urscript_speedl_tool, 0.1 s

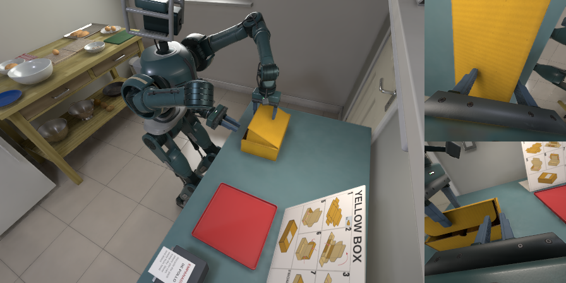R 58 628 668, 84 27 -46, -49 1 -87, 20. L 192 634 748, 3 100 1, -89 2 46, 75. Base. Camera 755, -5 73 68, 100 7 0

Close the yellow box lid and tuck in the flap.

speedl(in_tool([0.000, 0.000, 0.000, 0.00, 0.00, 0.00]), a=5) # right
rq_move(209) # right
speedl(in_tool([0.001, 0.028, 0.031, -0.03, -0.01, 0.01]), a=5) # left
rq_move(81) # left
set_base([0.000, 0.000, 0.00])
